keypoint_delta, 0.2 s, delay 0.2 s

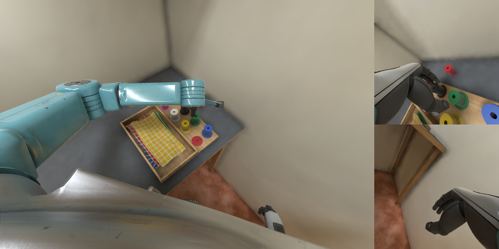R 296 703 -9, 3 100 9, 28 -10 96, 34, tips 15 22 125, 21 71 125, 4 71 126. L 19 490 386, 0 100 0, 10 0 -100, 49, tips 15 -15 125, 21 -79 126, 4 -79 125. Base. Camera 1366, 0 85 53, 100 0 0

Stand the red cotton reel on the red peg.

R500500500501500504499500496t500500500i500500500m500500500 L520500542503501496497500505t500499500i500500500m500499500 B500500500
